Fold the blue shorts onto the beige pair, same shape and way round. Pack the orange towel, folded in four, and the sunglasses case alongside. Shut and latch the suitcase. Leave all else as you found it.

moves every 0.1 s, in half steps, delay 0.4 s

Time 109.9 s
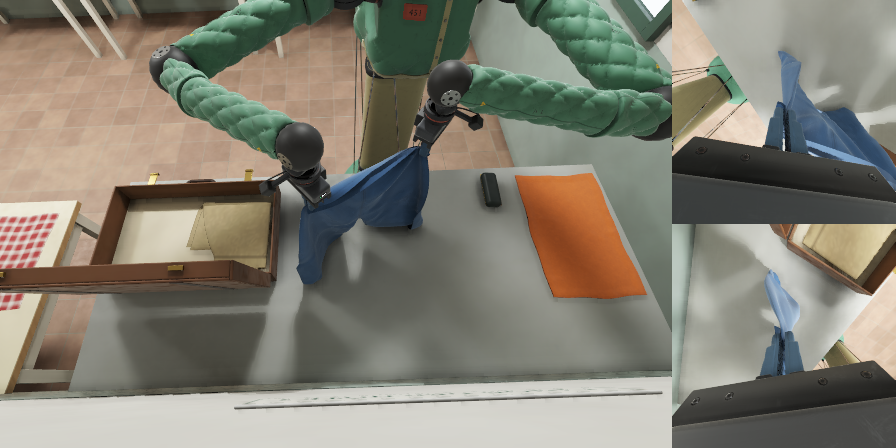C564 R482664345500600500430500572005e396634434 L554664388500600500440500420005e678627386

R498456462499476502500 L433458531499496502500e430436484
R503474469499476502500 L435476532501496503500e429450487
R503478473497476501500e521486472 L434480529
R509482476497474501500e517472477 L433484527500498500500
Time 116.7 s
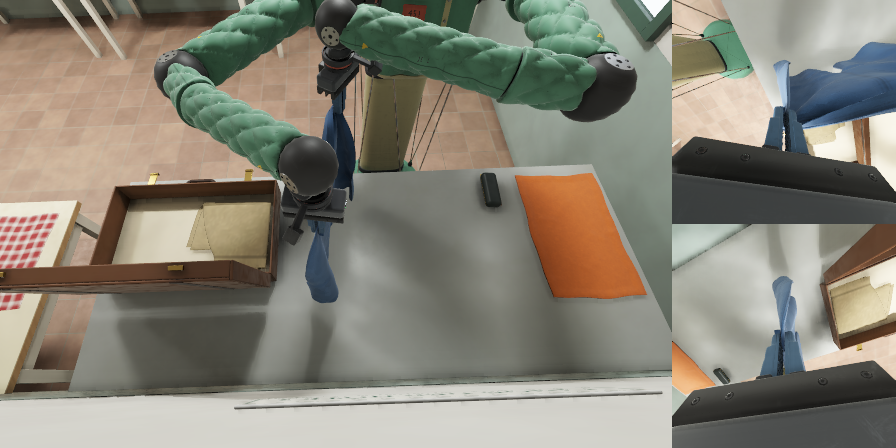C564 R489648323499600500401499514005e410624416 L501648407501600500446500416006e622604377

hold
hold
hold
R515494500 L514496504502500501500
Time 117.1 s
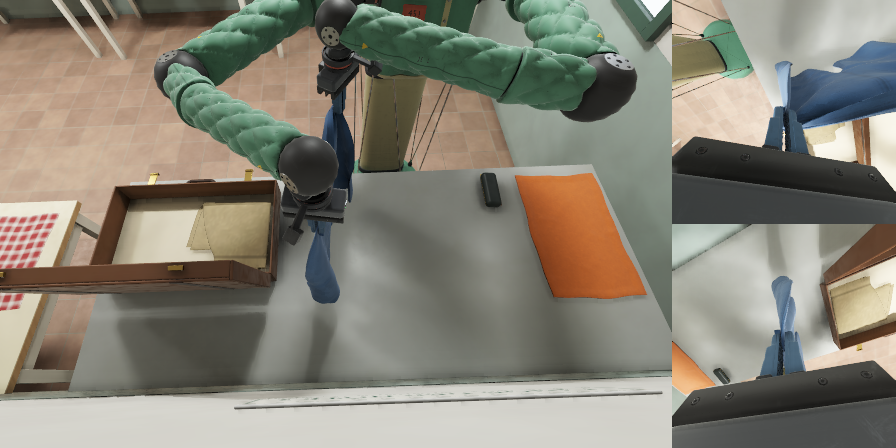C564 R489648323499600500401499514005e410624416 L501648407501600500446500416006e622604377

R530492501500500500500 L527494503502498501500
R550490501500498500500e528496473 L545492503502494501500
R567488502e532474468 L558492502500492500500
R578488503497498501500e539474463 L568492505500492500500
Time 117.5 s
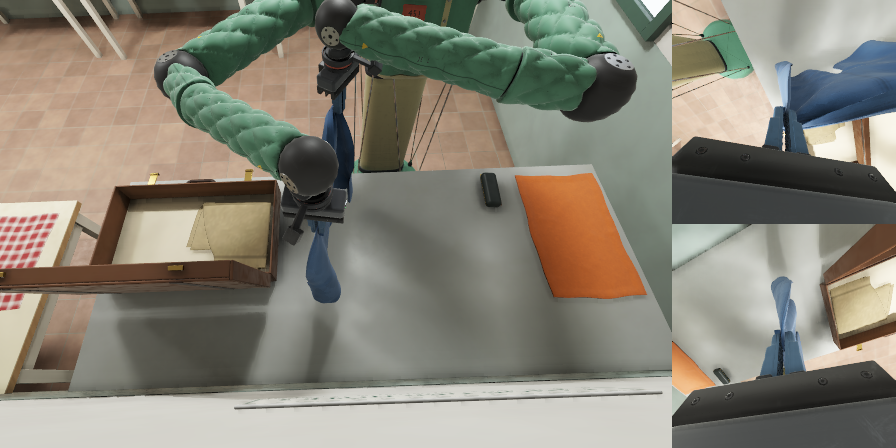C564 R490648323500600500401500514005e410624415 L502647407501600500446500416006e623604377

R584488503498496499500e549492456 L573492505502490501500
R587488502498496499500e554502454 L576490502502490501500
R585488501498496499500e556502455 L574492501502490501500
R586490504e557500456 L573492503502488501500e578470516
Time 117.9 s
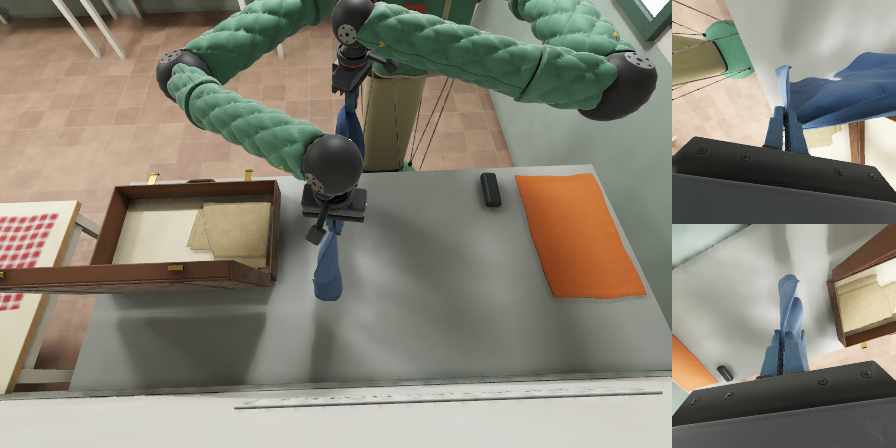C564 R502646323499600500401499512005e416619410 L513646407500600500451500413006e634603377

R586490504500498500500e560500455 L573494503501488498500e586414528
R586492504500496500500e564502457 L575492504501490498500e586394539
R586492504498496499500e565504459 L573492505502490501500e581408544
R584494503498496499500e565504459 L571492504502488501500e577428544
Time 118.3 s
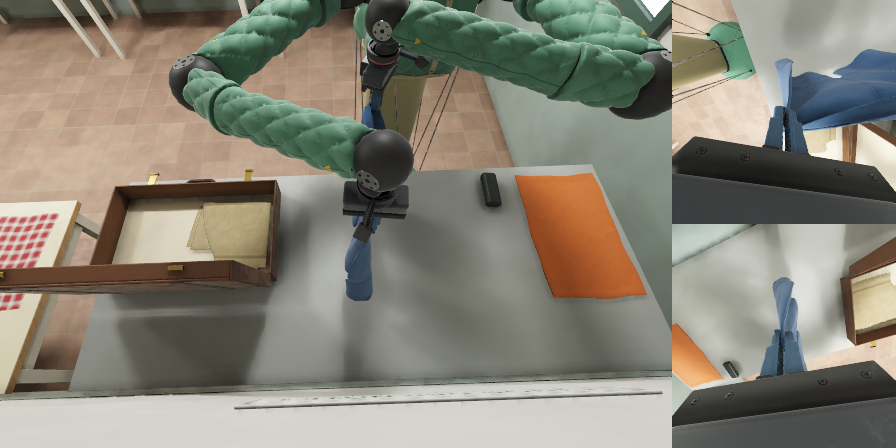C564 R521645323500600500400500509005e426618401 L528645406499600500459500409005e650600379

R587494502500496500500e566484462 L572492502500488500500e574440545
R585496501500496500500e563468467 L572496500500488500500e570450545
R585494501498496499500e566476466 L572496502500488500500e571452548
R582496502498496499500e570496468 L572496502500488500500e565454550
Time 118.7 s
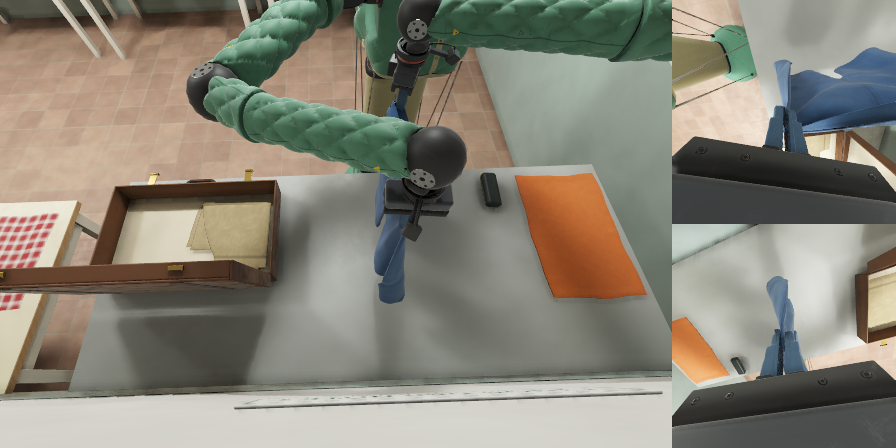C564 R539644323500600500400500506005e438617393 L544644406500600501467501406005e668577389

R584496503500494500500e574504468 L571496504500486500500e564458553
R584496503e578502468 L571496504500486500500e564466553
R584496503498496499500e579504470 L569498503500486500500e560472552
R585496501498494499500e579504472 L569498503501486498500e558476551
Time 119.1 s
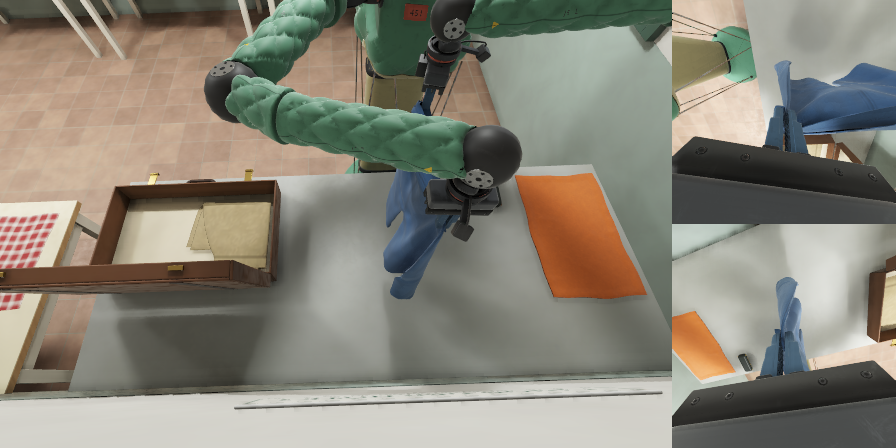C564 R557644322500600500400500503005e451611387 L560644406499600501475500403005e682564400

R582498502500494500500e581504476 L569498503501486498500e556484550
R582498502500494500500e581504477 L569498503500486500500e556490550
R582498502e582504480 L565500501500486500500e555494547
R582500502499496497500e583504481 L567500502501488498500e554500546
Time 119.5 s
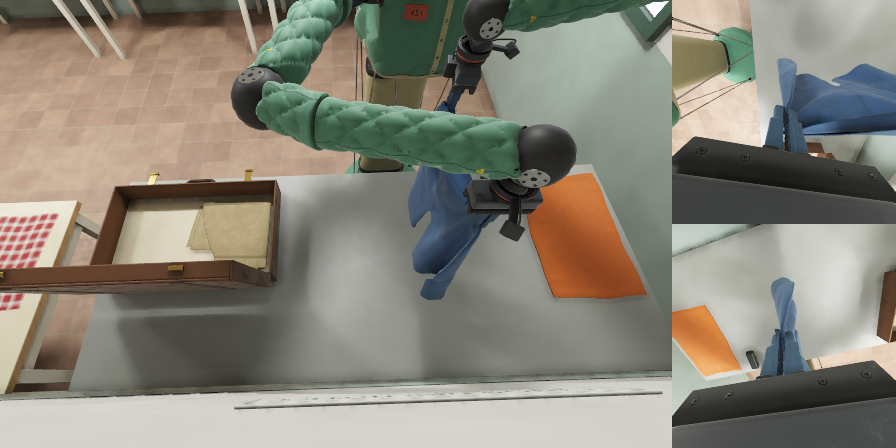C564 R576644322500600500400500499005e466610381 L575645406499600501486501401005e696555413

R579500501499494497500e584506485 L566500504501488498500e554506546
R576500502498494499500e585506486 L563500502500486500500e552510546
R578502503498496499500e588504490 L560502503498486499500e550514545
R572500502498496499500 L556502503499488497500e546514539
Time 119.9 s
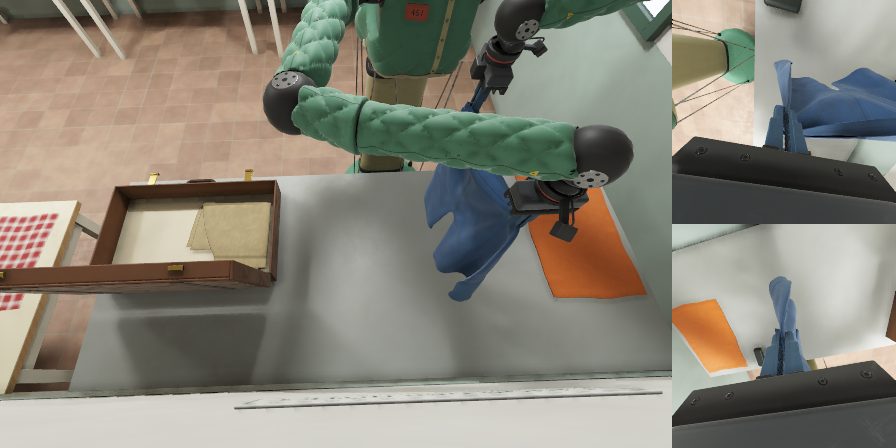C564 R594644322500600500400500496005e482610377 L591645406499600501496501400005e709552426

R561500501498496499500 L549500503501488498500e540516533
R543498502500496500500 L536500503500492500500e530516525
R530500503 L523500504500494500500
R513496501 L509498504
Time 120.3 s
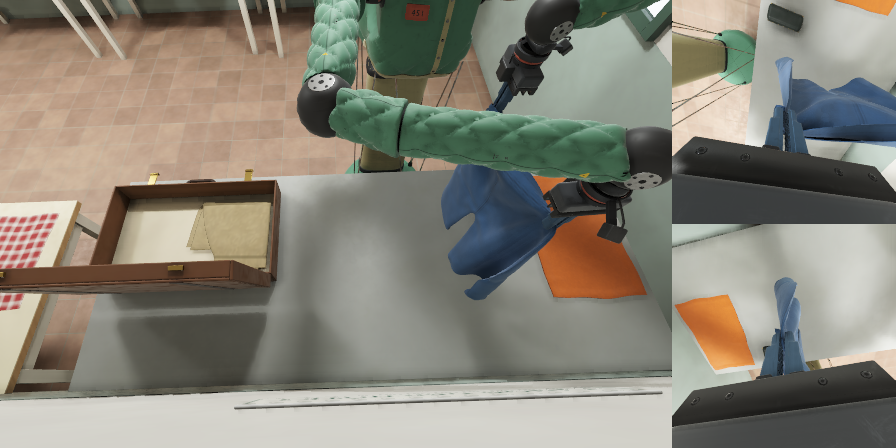C564 R612645322500600500400500492005e498609375 L605646406499600501506501400005e720553438

R499496502499500497500
L495496502
hold
hold
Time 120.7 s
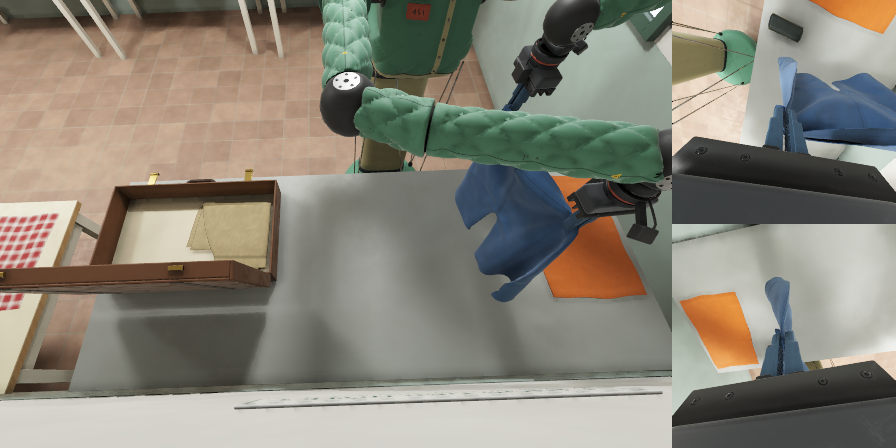C564 R620646322499600500400500491005e505609375 L612647406499600501511501401005e725554443

hold
hold
R498496505
hold
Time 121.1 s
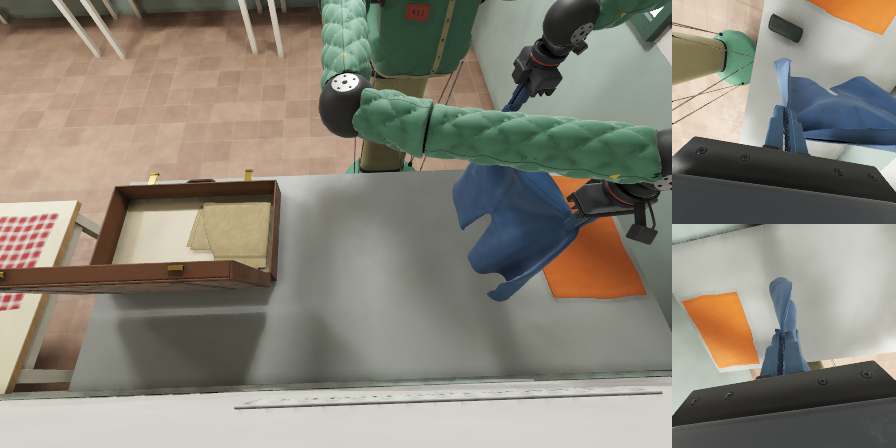C564 R619646322501600500400501491005e505609375 L611647405499600501511501401005e726555443

R495496502
hold
hold
hold
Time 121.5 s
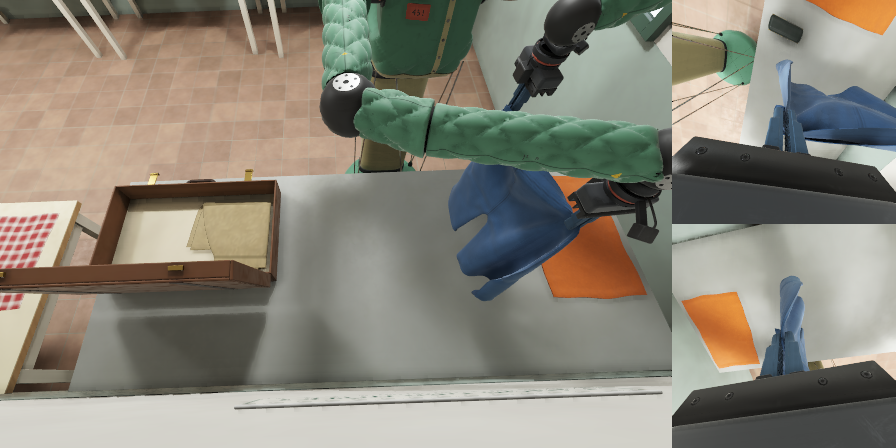C564 R620646322500600500400500491005e505609375 L612647406499600501511501401005e726555443

hold
hold
hold
hold
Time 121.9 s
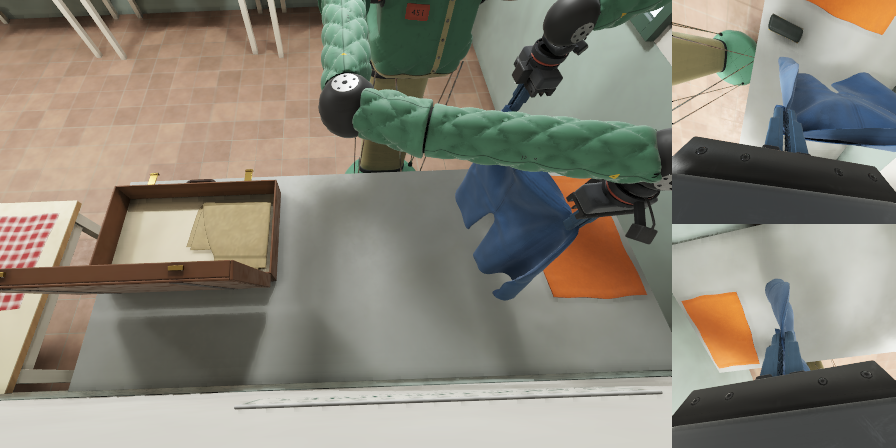C564 R619646322501600500400501491005e505609375 L611647405499600501511501401005e726555443

hold
hold
R497496503
R492504503 L489504504500504500500
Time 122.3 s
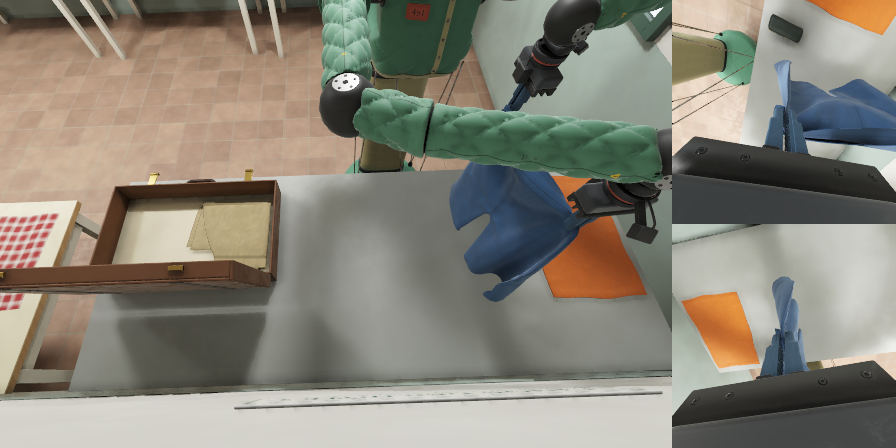C564 R620646322500600500400500491005e505609375 L611647406499600501511501401005e726555443

R483512503 L481512502498506499500
R469524501500498500500 L471522502499510497500
R458534501 L460530501500514500500
R452542500 L450538499500518500500
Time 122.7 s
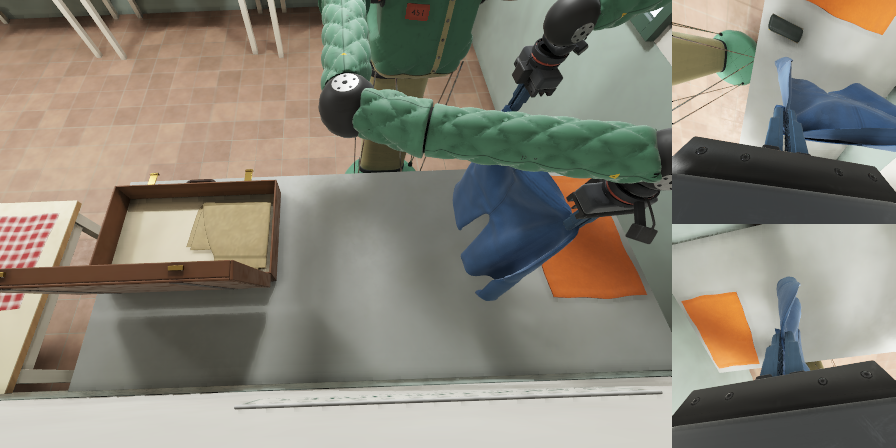C564 R619647322500600500400500491005e504609375 L611648406499600501510501400005e725555442

R449544501 L449542501498520499500e449510437
R451544502 L447542500498518499500e447510438
R449542501499500502500 L446542502499516502500e445516438
R447542500 L446544502499516502500
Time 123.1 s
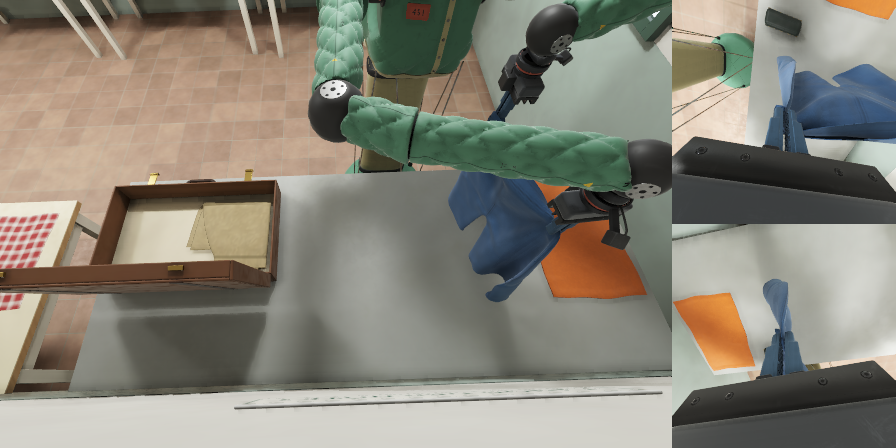C564 R611655322500600500400500490005e496615375 L603655405500600501499501400005e716554432

R445542499 L445542499500514500500
R443542496e464528508 L444542497500514500500
R441542495e464524508 L443544496500516500500e438530439
R444540497 L443544496499516502500e443536447
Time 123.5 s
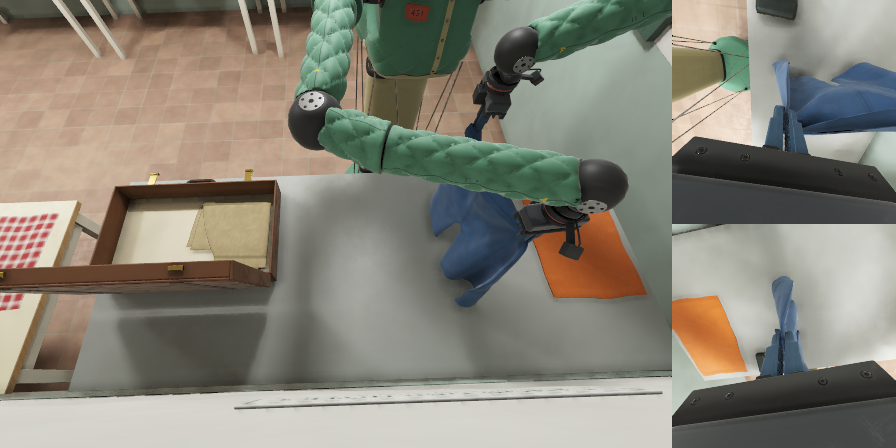C564 R600665321500600500400500490005e486620376 L592665405500600500487500401005e704555419

R444542497 L444544497499514502500
R447536496 L447538496500514500500
R445544499 L446544497500512500500
R446542497 L444544497499510502500
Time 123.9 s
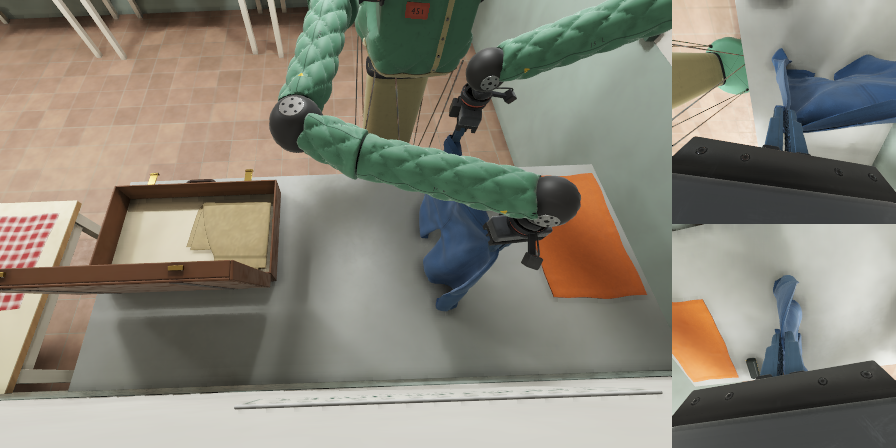C564 R588676320500600500400500490005e475625378 L580676403501600500476500403005e689559406

R447542496 L446544497499508502500
R448544498e473524512 L448544498500508500500e439538461
R448542498 L448544498500508500500e435538464
R447542496 L446544497500508500500
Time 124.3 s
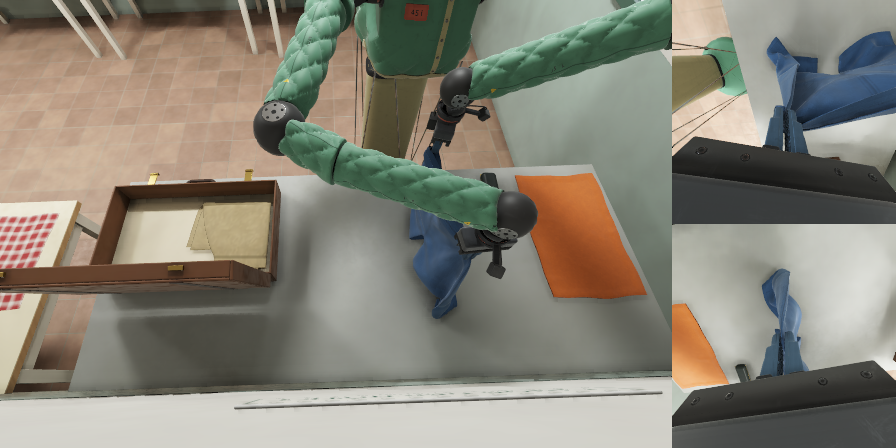C564 R576685319500600500400500490005e465631381 L568686402500600500467500406005e675565396

R449542496 L449544496499506502500
R449546496 L451546497499508502500
R452544495 L451544497500508500500
R451546497 L451546497500508500500e441548475
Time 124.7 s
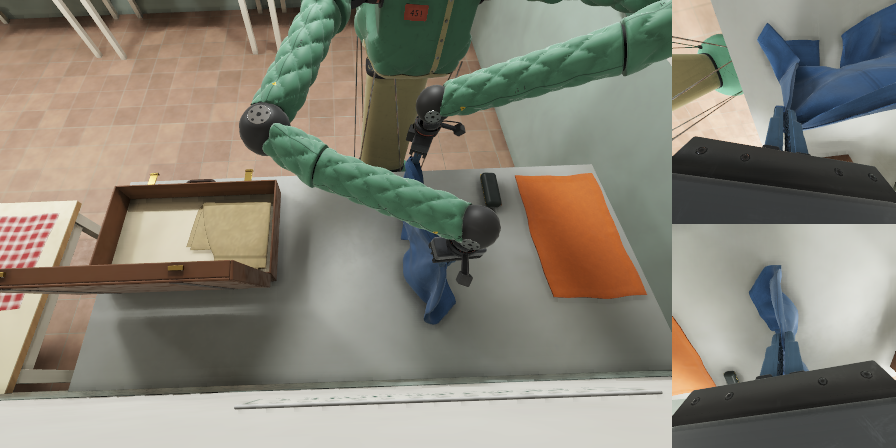C564 R564696318500600500400500490005e457635385 L556696400501600500462500408005e660572389

R452544498 L451546497499506502500e444546479
R451542497 L451544497499506502500
R451544497e483518512 L452544498500508500500
R451546497 L453546496500506500500
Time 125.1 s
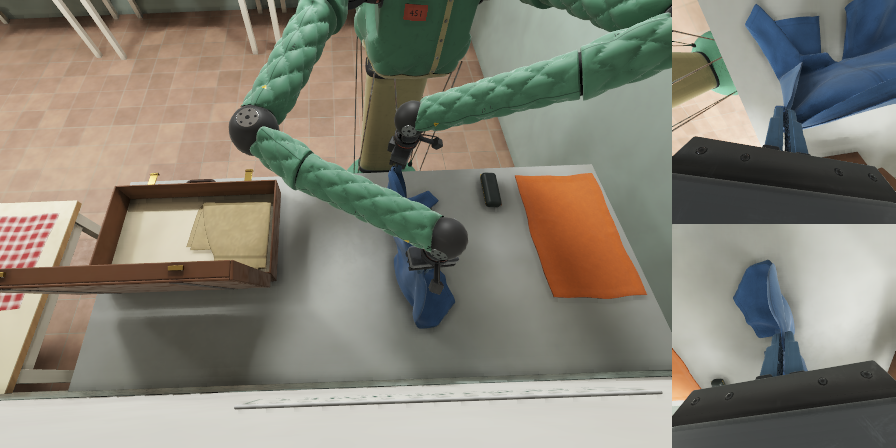C564 R552707317500600500400500490005e449640389 L545707399501600500457501410005e646580383

R453542496 L452546495499506502500
R452544495 L452544495
R452546495 L451544497500504500500e450552490
R451546497 L451546497500504500500e449552492
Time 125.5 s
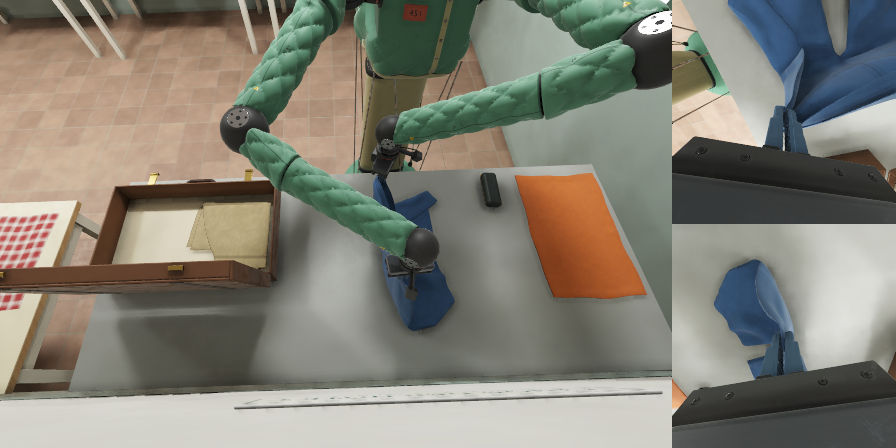C564 R541717316500600500401500490005e442644393 L533718398501600500453501412005e634589380

R451544497 L451546497499504502500e450552495
R451544497 L451546497499504502500e449556496
R452544495 L453546496500504500500e452556498
R452544495 L453546496500504500500
